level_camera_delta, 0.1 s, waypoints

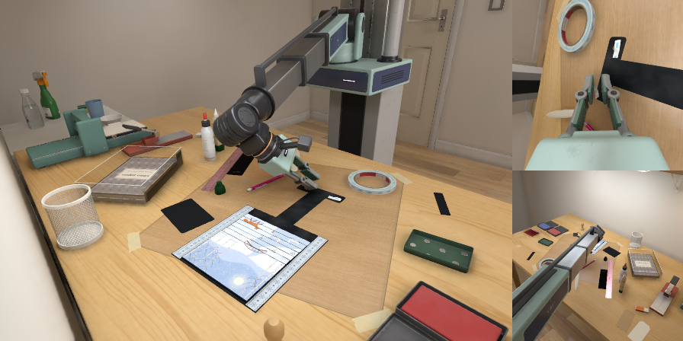R 109 355 659, 70 69 19, -32 54 -78, 13. Camera 382, -2 44 90, 100 5 0

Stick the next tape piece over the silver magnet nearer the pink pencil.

R496500498495500494500
